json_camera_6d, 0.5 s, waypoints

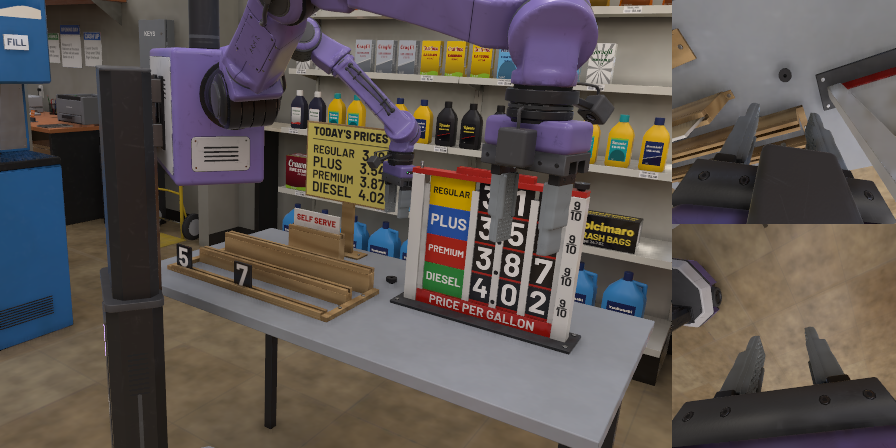R 199 12 629, -4 96 26, 65 22 -73, 47. L 156 -35 1540, -5 96 26, 42 26 -87, 55. Base. Camera 558, 4 -96 -26
{"right": {"position": [0.199, 0.012, 0.629], "rotation": [0.760, -0.141, 0.635, 0.649, 0.223, -0.727], "gripper": 0.047}, "left": {"position": [0.156, -0.035, 1.540], "rotation": [0.905, -0.068, 0.421, 0.423, 0.255, -0.869], "gripper": 0.055}, "base": [0.000, 0.000, 0.000]}

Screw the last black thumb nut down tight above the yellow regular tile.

{"right": {"position": [0.199, 0.013, 0.629], "rotation": [0.759, -0.141, 0.635, 0.649, 0.223, -0.727], "gripper": 0.047}, "left": {"position": [0.149, 0.141, 1.588], "rotation": [0.904, -0.074, 0.421, 0.425, 0.253, -0.869], "gripper": 0.055}, "base": [0.000, 0.000, 0.000]}
